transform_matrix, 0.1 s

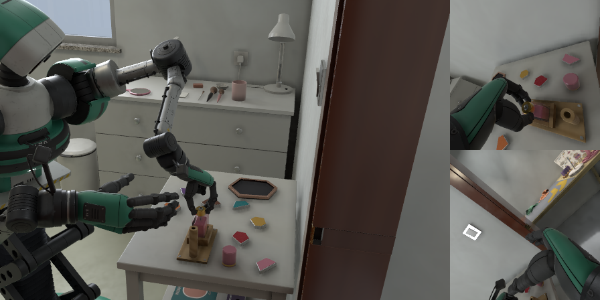R 582 -93 301, 10 99 -8, 99 -10 -5, 96, tips 15 -12 123, 21 106 124, 4 106 125, -13 107 122, -28 104 102. L 526 173 98, -1 0 -100, -55 -84 1, 19, tips 16 -29 124, 24 -64 126, 6 -62 125, -10 -43 56, -22 -41 51. Camera 1058 -648 708, -45 79 -41, 86 51 4
right matrix: 0.061 0.993 0.098 0.582 0.070 -0.102 0.992 -0.093 0.996 -0.054 -0.075 0.301; gripper: 0.096; thumb: 0.015 -0.012 0.123; index: 0.021 0.106 0.124; middle: 0.004 0.106 0.125; ring: -0.013 0.107 0.122; little: -0.028 0.104 0.102
left matrix: 0.836 -0.548 -0.009 0.526 -0.548 -0.836 -0.004 0.173 -0.006 0.008 -1.000 0.098; gripper: 0.019; thumb: 0.016 -0.029 0.124; index: 0.024 -0.064 0.126; middle: 0.006 -0.062 0.125; ring: -0.010 -0.043 0.056; little: -0.022 -0.041 0.051

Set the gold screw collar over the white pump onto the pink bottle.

right matrix: 0.061 0.993 0.099 0.583 0.070 -0.103 0.992 -0.093 0.996 -0.054 -0.076 0.301
left matrix: 0.534 -0.846 -0.010 0.526 -0.846 -0.534 0.001 0.172 -0.006 0.008 -1.000 0.097; gripper: 0.004; thumb: 0.016 -0.043 0.120; index: 0.022 -0.056 0.124; middle: 0.006 -0.057 0.123; little: -0.021 -0.041 0.051
